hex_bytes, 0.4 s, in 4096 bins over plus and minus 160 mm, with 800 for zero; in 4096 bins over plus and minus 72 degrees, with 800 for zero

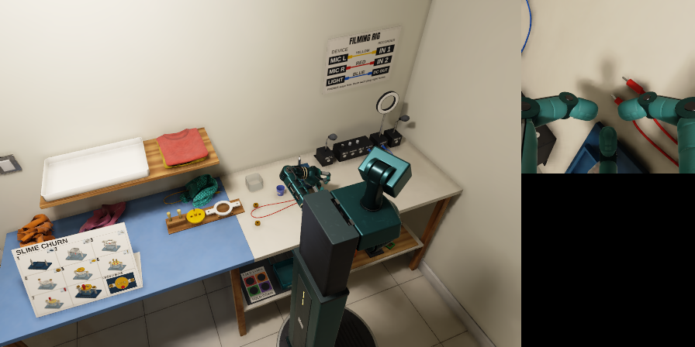R 287 1306 1315, 59 79 18, -76 61 -22, 24, tips 0 -20 136, 17 10 136, -18 10 136. Base. Camera 2196, -2 68 74, 100 2 0

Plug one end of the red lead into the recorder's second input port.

955928ADB8007F47EAD63800800800800800800800800800800800801
